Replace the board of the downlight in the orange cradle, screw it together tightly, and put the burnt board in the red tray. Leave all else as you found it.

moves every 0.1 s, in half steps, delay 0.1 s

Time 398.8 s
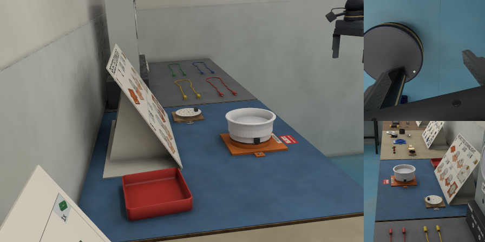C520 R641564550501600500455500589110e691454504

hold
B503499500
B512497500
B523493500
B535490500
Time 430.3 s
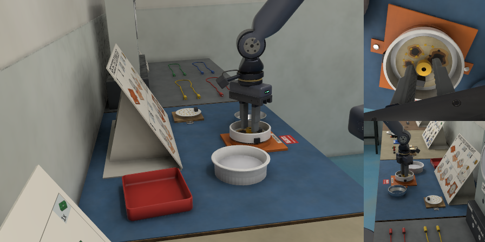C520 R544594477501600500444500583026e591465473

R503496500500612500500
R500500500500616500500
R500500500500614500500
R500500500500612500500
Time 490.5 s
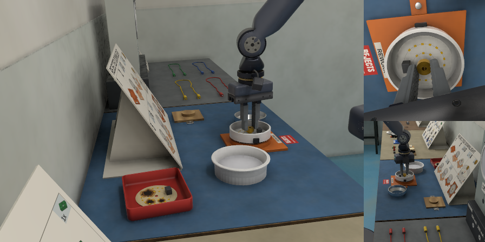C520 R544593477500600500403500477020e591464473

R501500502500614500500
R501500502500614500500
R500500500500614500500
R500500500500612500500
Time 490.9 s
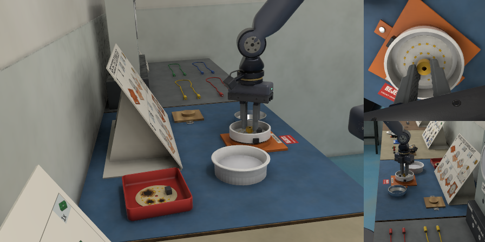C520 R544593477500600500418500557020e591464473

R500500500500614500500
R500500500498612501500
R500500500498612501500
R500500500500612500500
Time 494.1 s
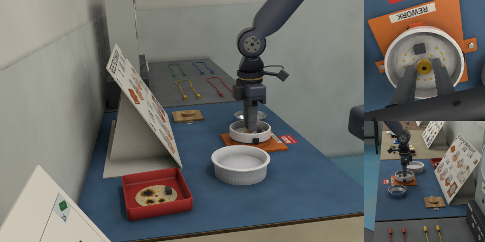C520 R544593477501600500524500403027e592464473

R500496500498388501500
R502498499498388501500
R503500500500388500500
R501500502501386502500
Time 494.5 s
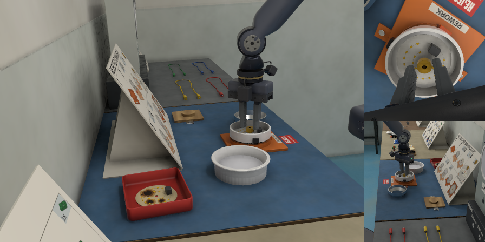C520 R544593477500600500588500453027e592464473

R500500500501388502500
R500498500500388500500
R500498500500388500500
R501500502500388500500
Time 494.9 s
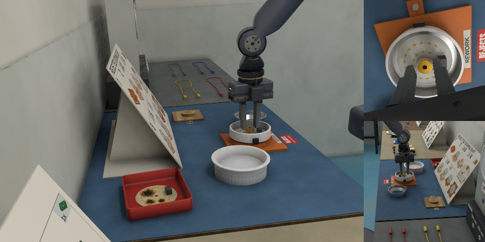C520 R544593477500600500594500534027e592464473

R503500500500386500500
R503500500500388500500
R500498500500388500500
R500498500500386500500
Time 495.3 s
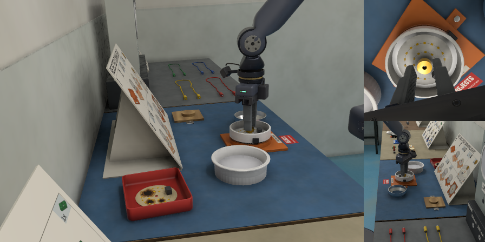C520 R544593477500600500537500593027e592464473

R500500500500386500500
R501500502501388502500
R501500502501388502500
R503498500500388500500
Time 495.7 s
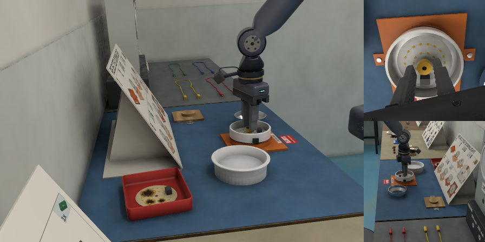C520 R544593477500600500454500589027e592464473

R502498499500388500500
R500498500500388500500
R500500500500386500500
R501500502501386502500
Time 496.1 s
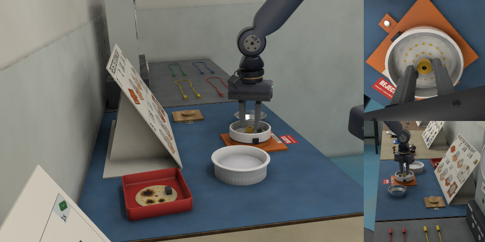C520 R544592477500600500403501525027e592464473

R501500502501388502500
R502498499500388500500
R502500499500386500500
R500500500500388500500
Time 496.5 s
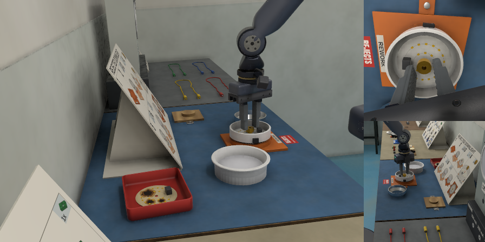C520 R544593477500600500417500444027e592464473

R501502502500388500500
R501502502500412500500
R501500502500458500500
hold
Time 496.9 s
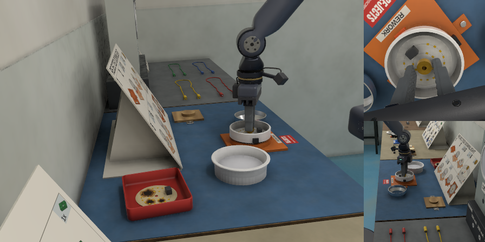C520 R544593477501600500473500404027e591464473

hold
hold
R502500499500500500491
hold
hold
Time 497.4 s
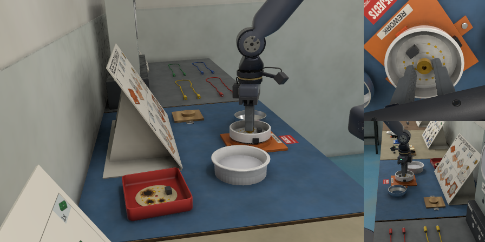C520 R544593477501600500474500403025e592464473

hold
hold
R501498502498500501496
hold
hold
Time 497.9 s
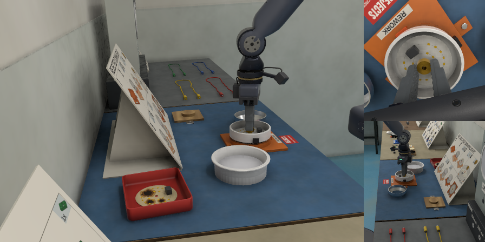C520 R544593477500600500475500403021e592464473

R500500500
R500500500500526500500
R502500499500570500500
R502500499500602500500
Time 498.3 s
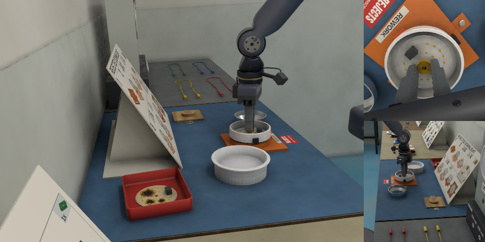C520 R544593477500600500460500408021e592464473

R500500500500610500500
R500500500500614500500
R500500500500614500500
R500500500500614500500
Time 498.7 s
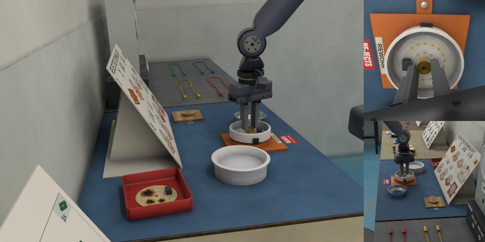C520 R544593477500600500405500467021e592464473

R500500500500612500500
R500500500500612500500
R500500500500612500500
R500500500498614501500
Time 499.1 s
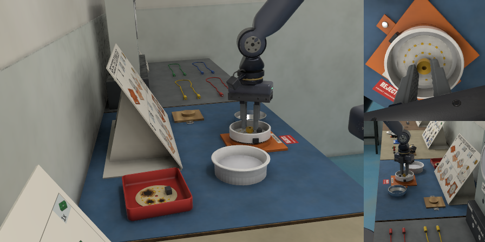C520 R544593477500600501412500548021e592464473

R500500500498614501500
R500500500500614500500
R500500500500612500500
R500500500498614501500
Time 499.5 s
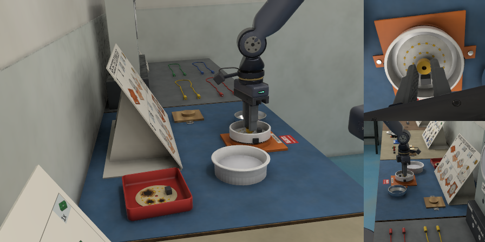C520 R544593477501600501479500598021e592464473

R500500500498612501500
R500498500500612500500
R500500500500614500500
R501500502500612500500
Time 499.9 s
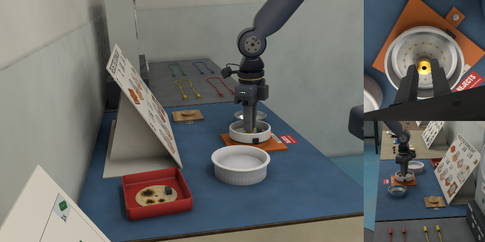C520 R544593477501600500559499581021e592464472

R501500502498614501500
R501500502500614500500
R500500500500612500500
R500498500500612500500
